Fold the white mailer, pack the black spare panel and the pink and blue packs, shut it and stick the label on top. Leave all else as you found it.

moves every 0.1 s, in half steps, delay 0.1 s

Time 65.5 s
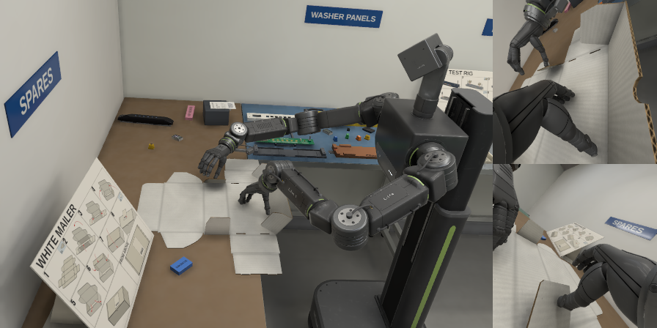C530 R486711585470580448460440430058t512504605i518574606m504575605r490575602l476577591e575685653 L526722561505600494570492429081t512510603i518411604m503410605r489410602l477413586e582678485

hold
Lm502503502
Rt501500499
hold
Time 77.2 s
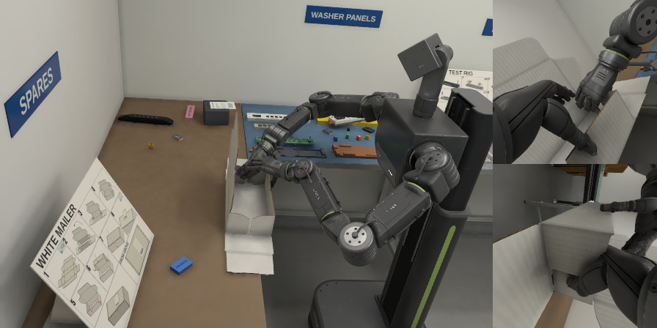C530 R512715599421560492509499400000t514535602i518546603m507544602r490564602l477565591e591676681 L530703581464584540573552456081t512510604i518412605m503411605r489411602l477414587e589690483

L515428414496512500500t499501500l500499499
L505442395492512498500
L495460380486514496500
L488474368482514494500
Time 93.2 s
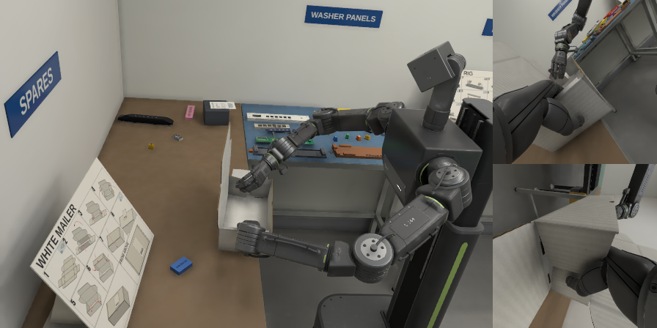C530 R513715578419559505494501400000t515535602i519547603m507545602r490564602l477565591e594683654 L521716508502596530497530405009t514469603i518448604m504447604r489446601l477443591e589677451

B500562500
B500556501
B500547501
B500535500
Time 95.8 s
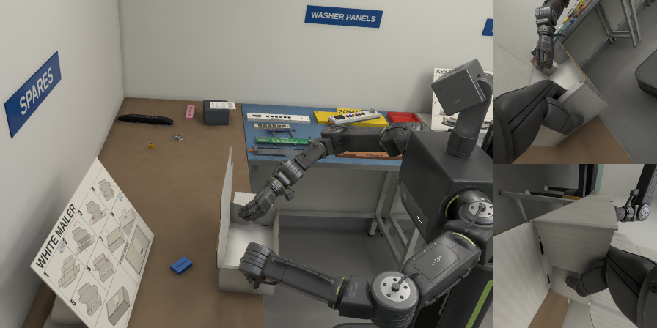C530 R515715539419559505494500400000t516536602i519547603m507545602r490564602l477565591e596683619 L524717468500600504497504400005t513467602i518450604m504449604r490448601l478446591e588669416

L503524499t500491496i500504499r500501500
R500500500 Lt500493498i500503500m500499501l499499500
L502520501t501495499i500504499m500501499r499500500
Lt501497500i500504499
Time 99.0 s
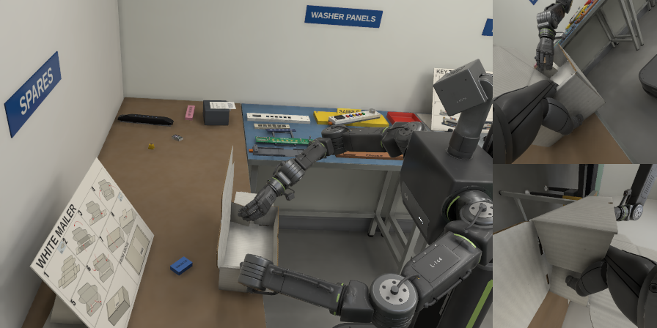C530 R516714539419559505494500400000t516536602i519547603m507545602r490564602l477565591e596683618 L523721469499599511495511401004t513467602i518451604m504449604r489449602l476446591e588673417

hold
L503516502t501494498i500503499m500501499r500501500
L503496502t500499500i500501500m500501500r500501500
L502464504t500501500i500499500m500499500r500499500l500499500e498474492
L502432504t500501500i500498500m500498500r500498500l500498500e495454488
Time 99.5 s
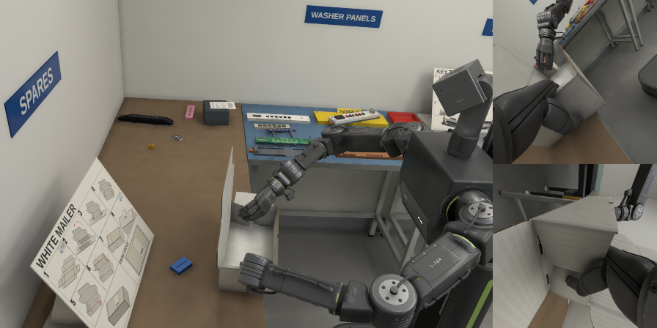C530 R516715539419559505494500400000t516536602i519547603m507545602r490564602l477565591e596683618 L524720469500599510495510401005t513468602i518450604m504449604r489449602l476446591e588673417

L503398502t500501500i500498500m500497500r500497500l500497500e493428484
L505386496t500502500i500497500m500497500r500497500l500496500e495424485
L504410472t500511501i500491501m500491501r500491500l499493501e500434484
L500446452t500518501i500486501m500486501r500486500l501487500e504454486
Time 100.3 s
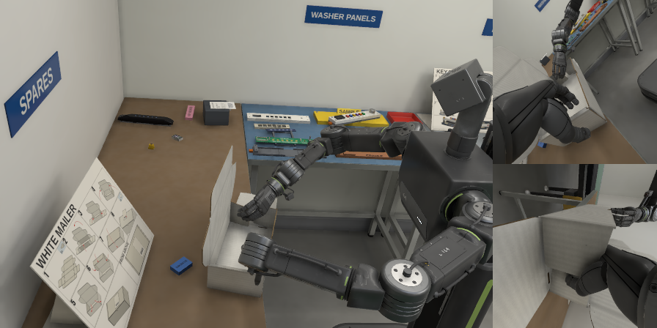C530 R515715539419559505494501400000t517536602i519547603m507545602r490564602l477565591e596683619 L523700463501599510495510401045t513491604i518433605m504433605r489432602l477430591e589657412

Lt500499500
L503500499
hold
hold
L504500498
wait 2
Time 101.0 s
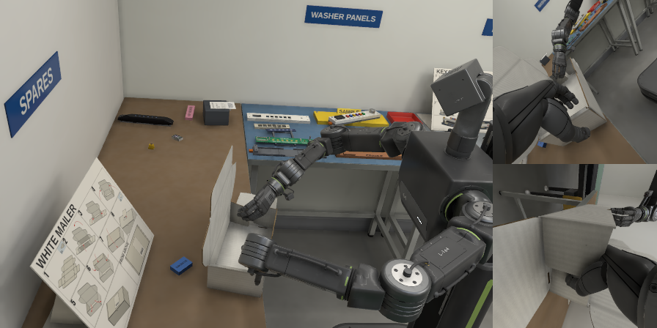C530 R515715539419559505494501400000t517536602i519547603m507545602r490564602l477565591e596683619 L523701462501599510495510401045t513489604i518432605m504432605r489432602l477429591e589657412

hold
hold
L481500496498498499500
L463500492497496501500e470492536
L456508493497496501500e465494545
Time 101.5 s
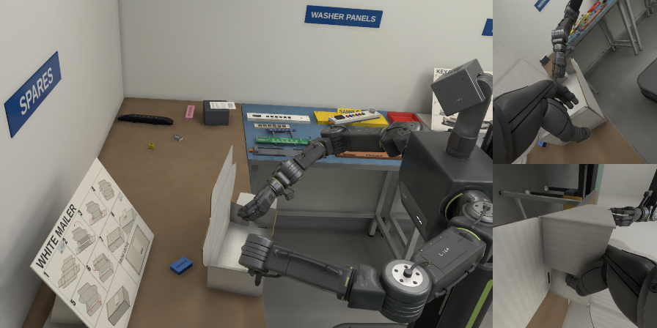C530 R515715539419559505494501400000t517536602i519547603m507545602r490564602l477565591e596683619 L523701462501599510495510401045t513489604i518432605m504432605r489432602l477429591e589657412

L466516494497496501500e472496537
L483522497e484504523
L494522499e489506515
L501524498
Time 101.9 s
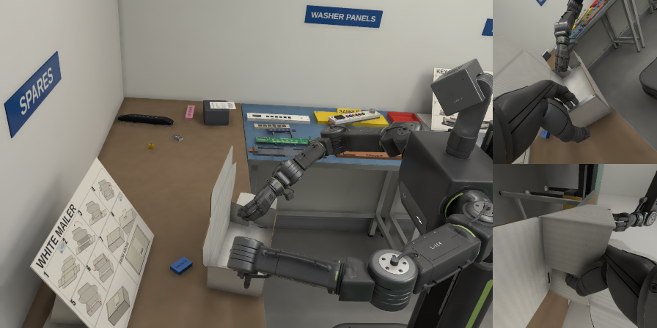C530 R515715539419559505494501400000t517536602i519547604m507545602r490564602l477565591e596683619 L516703461501600509497509400045t513489604i518432605m504432605r489432602l477429591e585657418

L501528498
Lm499499502
L500526496m499499503
hold
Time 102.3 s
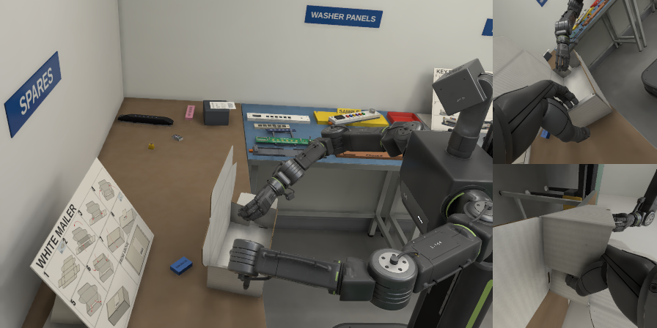C530 R516714539419559505494500400000t517536602i519547604m507545602r490564602l477565591e596683618 L516704461499599511497510401044t513489604i518433605m504433602r489432602l477429591e584657418

Lm499499504
hold
Li500499501m498499505
Rt502510496i499497499m499497499
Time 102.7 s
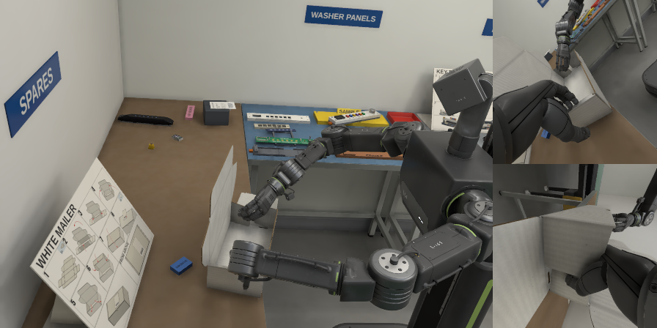C530 R516714539419559505494500400000t517536602i519547604m507545602r490564602l477565591e596683618 L516704461499599511497511401044t513489604i518432605m504432602r489432602l477429591e584657418

Rt500501500i500499500m500499500 Lm498499505
R501498498t500499500i500501500m500501500r500501500l500501500 Lm499498506
Rt500499500i500501500r500502500l500502500 Li500499500
R501490498500504493500t500498499i500502499m501502499r500503500l500503500
R505476496495514481500t500497500i500503500m501503500r500504500l500504500 Lm498497505
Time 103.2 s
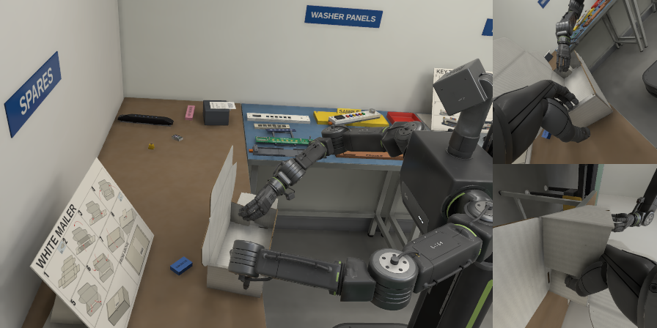C530 R516714539419559505494500400001t517534602i519549604m507547603r490564602l477566591e596683618 L516703461499599512497512401044t513489604i518432606m503433604r489432602l477429591e584657418

R509460496491522472500t498486501i500511501m500511501r500508500l500508500 Lm498496505
R511454497488526465500t497481502i501517502m498515502r500513500l501509499 Li500501500
R511452497489528464500t497478502i501519502m497519502r500516500l501510497 L501510498m498495504
R508452498490528462500t498479501i500520501m498516502r500514500l500511496 L501478503490498497500
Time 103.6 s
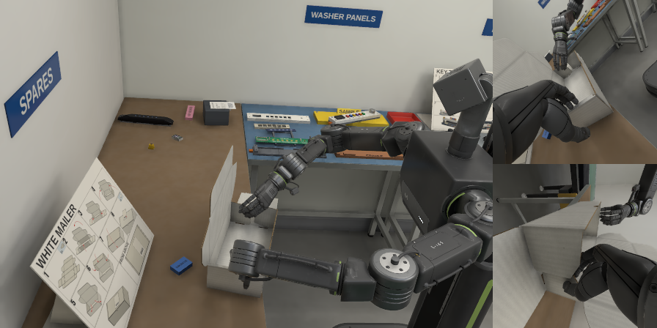C530 R518709539428569510484497401023t515522603i519559605m507557604r489574602l477575591e594681618 L516703461499599512497512401045t513489604i518431606m503433605r489432602l477429591e584657418

R510454499488528461500t499480501i498519500m498521501l500509496 L500458528486494496500
R511452504487528463500t499484500i498514499m498517500r500506500 L500452569478488499500m499495502
R517452519481526466500l499503498e488484493 L504462606473482498500m501501498e478450534
R518458538476522470500m499505499l499502499e510476522 L505484628470476499500m502503497
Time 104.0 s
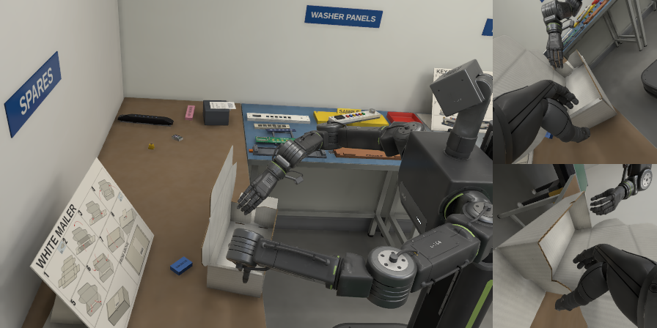C530 R519703539447584514468496405073t513497605i518584606m504581606r489588603l477586587e590677616 L515699464501600506500506400046t513489604i518432606m502428609r489432602l477429591e584654419

R514472564467516477500e540482546 L502510628473472498500
R509484588461510484500e569480569 L498534624480468498500m501501498
R507494603454506492500 L498560600487472499500
R508498611451504497500r500499500l500498501 L501588567493480500500
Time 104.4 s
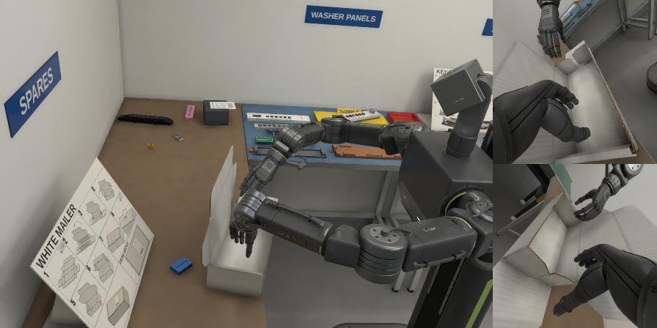C530 R522697545461592507457488410080t513493604i518586605m504586605r489590603l476588586e595674622 L516698482502600491513491401045t513489604i518432606m503432606r489432602l477429591e579647428

R509498613452502500500r500497500l500497502 L502602536497488501500
R509500613452502500500r500496500 L504604514
R506500614453504498500 L502588501e496544514
R508504615453504498500 L503570499
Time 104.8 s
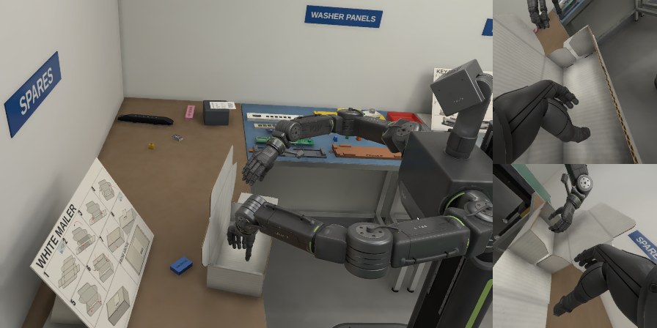C530 R524697565463590479455462419080t513493604i518586605m504586605r489587603l476586587e612670634 L516714494503599486524486404045t513489604i518432606m504431605r489432602l477429591e576653434

R516516613456504500500 L504548498
R529536607461502503500
R541562588474502506500e559536506 L503520495i500498500
R549586563488502505500e559556497
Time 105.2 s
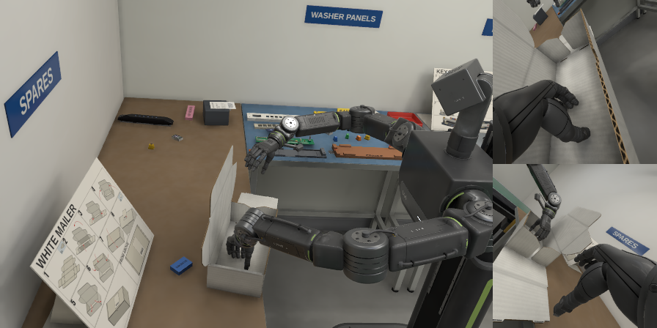C530 R526699584462582457454443432080t513493604i518586605m504586605r489586603l476585587e623670638 L516722494503599488525487404044t513489604i517434605m504432605r489432602l477429591e576657435

R557600545500500504500e564574489 Li501497500
R562606533506500506500e568586479 Li501496501
R564608530510500506500e568584474 Li501495501m499499501
R563610527510502506500e564574472
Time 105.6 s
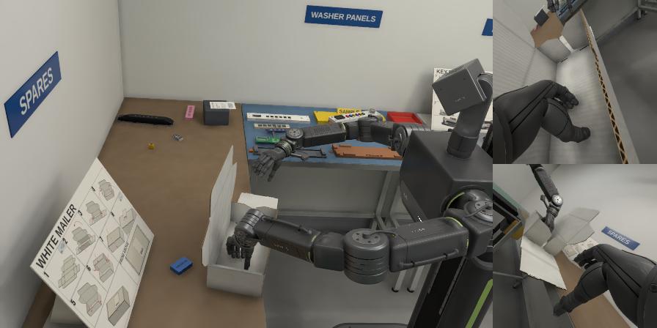C530 R533711593459578454455438435080t513493604i518586605m504586605r489586603l476585587e633680636 L516722495502599489525488404043t513489604i517435604m504432604r489432602l477429591e576658435

R553604517509510505500e563560471 Li501494501
R536594502506524506500e560556468
R520570493503528506500e549546471 Li501493501
R510542490 Lm499499502
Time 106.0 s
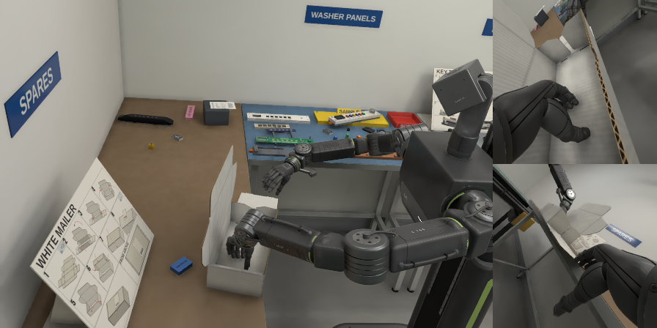C530 R543729597454579459455440434080t513493604i518586605m504586605r489586603l476585587e644692631 L516722495502599489525488404043t513489604i518434605m504432605r489432602l477429591e576658435

Li501492501
hold
Li501492501
Li501491501
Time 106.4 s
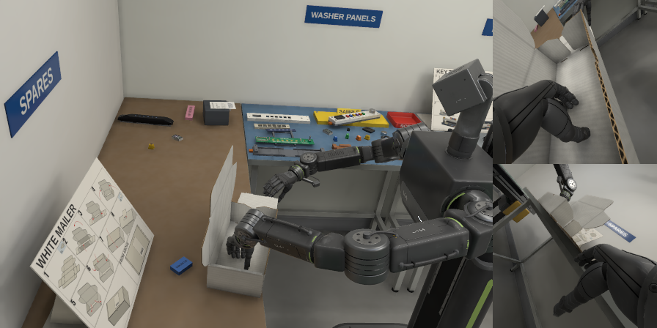C530 R545736596448578465450439438080t513493604i518586605m504586605r489586603l476585587e647695629 L516722494502599489524489404043t513489604i517434605m503432605r489432602l477429591e576658435

hold
Li501490501
R498498496 Lm499498501
Li501489500
hold
Li501489500
Li501488500
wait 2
R491500479t500505500i500494500m500495500r500496500l501496502 Li501488500
R486498460r500491500 Li501487500
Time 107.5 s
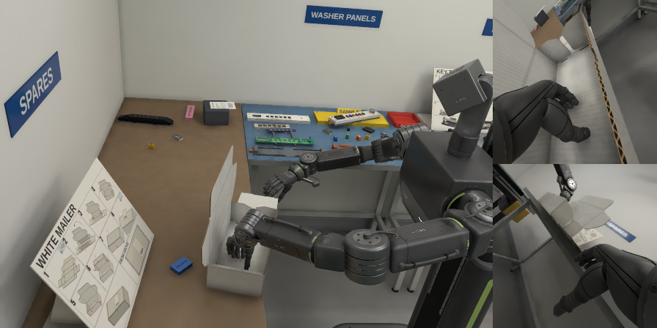C530 R545736596448578465450439438080t513493604i518586605m504586605r489586603l476585587e647695629 L516722494502599489524489404044t513489604i518433605m503431605r489432602l477429591e576658435

R481484445t500504500i500495500m500495500r500496500l500496502
R481468445t500504500i500496500m500495500r500496500l500496502 Lm500499501
R484446452t500502500i500498500m500499500r500498500
R489432459t500513500i500493500m500496500e480450530 Li501486499
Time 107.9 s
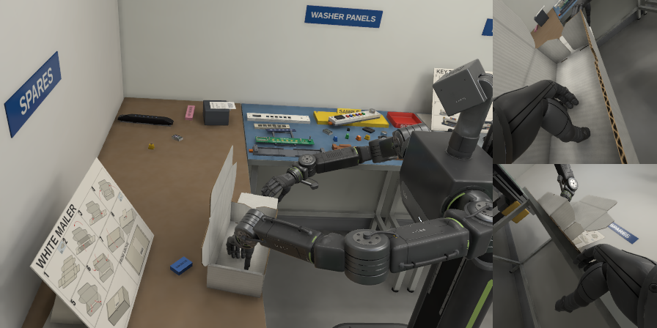C530 R542734589448578465450439438068t513499605i518579605m504580605r489580603l477580590e645695629 L516722494502599489524489404044t513489604i518433606m503431605r489432602l477429591e576658435

R491420463t501525499i500488500m500493500e480438535
R492418465498496499500t501526498i500487500m501492500e477436533
R490418462498492499500t500491500i500507500m501501501e471442527
R487422458496486500500i500514499m501506500e464452519 Li501487500
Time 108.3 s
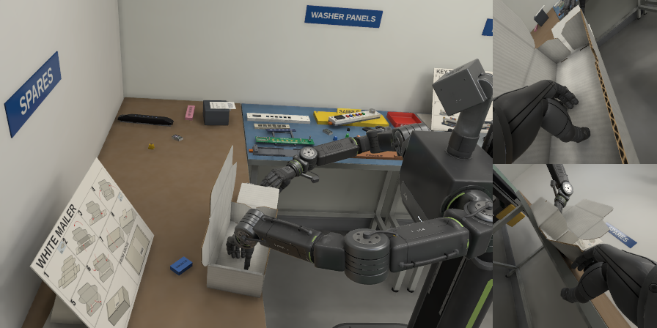C530 R540722583448578465450439439036t513521604i517566606m503572605r490578603l477578591e641686634 L516722494502599489524488404045t513489604i518432605m503432605r489432602l477429591e576658435

R486426453494484499500t499481500i500512499m501507500
R483428449491482499500i500506499m501505500 Li501489500
R484434444491480499500i501500500 Lm499500501
R483440442491480499500 Li501490500
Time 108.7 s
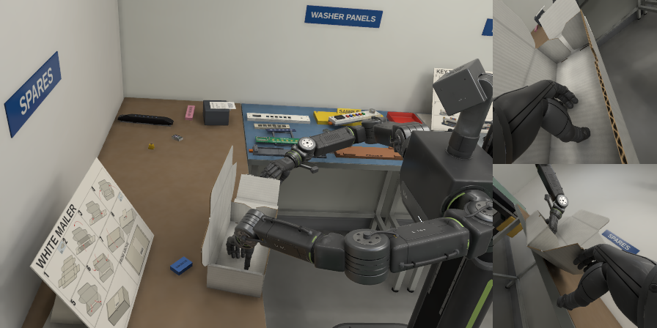C530 R538709576452577458455437437062t512503605i517578605m504577605r490578603l477578591e635679637 L516722494502599489524489404046t513489604i518430605m503431605r489432602l477429591e576658435

R488458456494486499500i500498501
Li500491500
Rm499501499
Ri500499500 Li500491500m500500501
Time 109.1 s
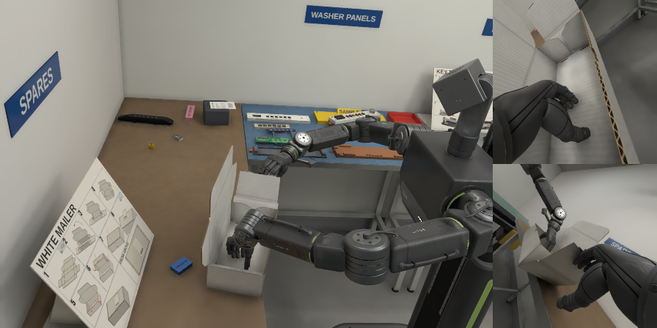C530 R536701568456575451460435436063t512502604i518577606m504578606r490578603l477578591e629678636 L516722494502599489524489404046t513489604i518430605m503432605r489432602l477429591e576658435

hold
Rm500501500 Li500492500
R495496485496496500500
R490486464488490497500m500500501 Li500492500
R486480441481484496500m500499500
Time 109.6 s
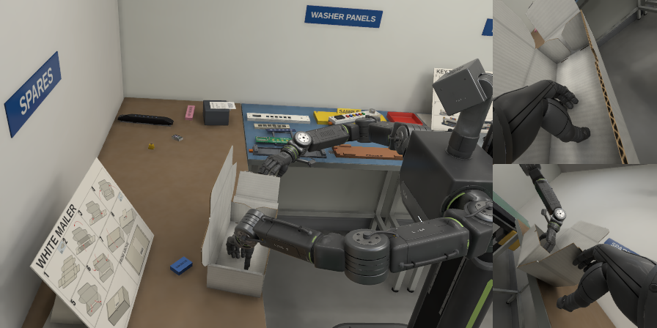C530 R536701568456575451460435436062t512502604i518576606m503578605r490578603l477578591e629679636 L516722494502599489524489404045t513489604i518430605m503432605r489432602l477429591e576658435

R483478430481480496500 Li500493500m500499500
R482484423482480499500e447548460
R482490423485482503500e449548457
R483498421485482505500i500502499e449548452 L503518495
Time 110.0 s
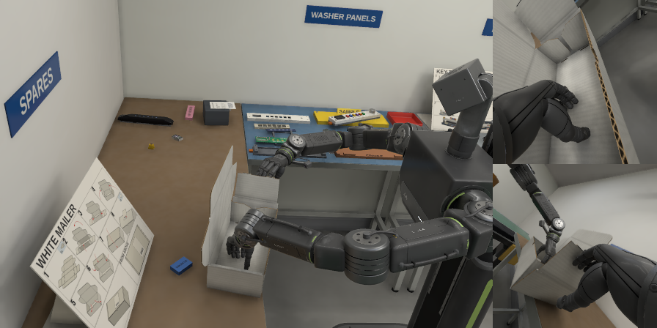C530 R534698559463571440465429439062t512502604i518576606m503577605r490578603l477578591e622687631 L516722494502599489524489404045t513489604i518431605m503432605r489432602l477429591e576658435

R480504422490484506500
R482514423496484502500 Li500494501m501499501
R483524426503486499500
R487526439506488497500
